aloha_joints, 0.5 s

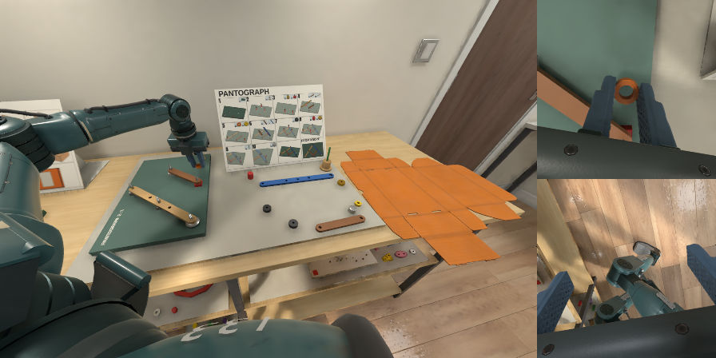R joints 86 109 -74 131 -81 98 -100, 247 -431 112, 0 0 -100, -84 -55 0, 110. L joints 105 70 -108 84 90 -78 37, 500 481 68, 16 6 -99, 40 -91 1, 22. Torso joints 308. Base. Camera 108 35 428, 72 31 -63, 40 -92 0
[1.831, 1.226, -1.886, 1.462, 1.572, -1.369, 0.649, 0.20, 1.503, 1.908, -1.298, 2.292, -1.413, 1.710, -1.752, 1.00, 0.308, 0.000, 0.000, 0.000]

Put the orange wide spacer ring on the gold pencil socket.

[1.772, 0.925, -1.900, 0.835, 1.691, -1.370, 0.512, 0.12, 1.505, 1.907, -1.294, 2.291, -1.410, 1.715, -1.752, 1.00, 0.307, 0.000, 0.000, 0.000]
